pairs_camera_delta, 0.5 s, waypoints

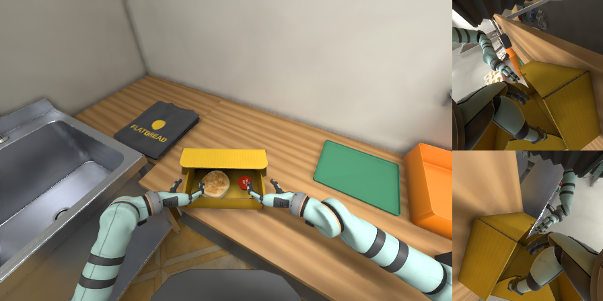R 113 108 572, -22 -45 87, -97 17 -16, 60, tips 12 3 104, 17 75 105, 4 76 105. L -114 107 573, 23 -44 87, -97 -18 17, 60, tips 12 -3 104, 18 -76 105, 3 -76 105. Base. Head 0 45. Camera 1432, 0 -66 -75

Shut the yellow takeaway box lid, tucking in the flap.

R: position x=+60 y=+9 z=-32 rotation rx=+0.1 ry=+0.0 rz=+0.0 grip=+1 thumb thumb_x=+0 thumb_y=+0 thumb_z=+0 index index_x=+0 index_y=+0 index_z=+0 middle middle_x=+0 middle_y=-1 middle_z=+1 | L: position x=-61 y=+8 z=-31 rotation rx=+0.1 ry=+0.0 rz=+0.0 grip=+1 thumb thumb_x=+0 thumb_y=+0 thumb_z=+0 index index_x=+0 index_y=+0 index_z=+0 middle middle_x=+0 middle_y=+0 middle_z=+0 | base forward=+0 left=+0 turn_left=+0.0
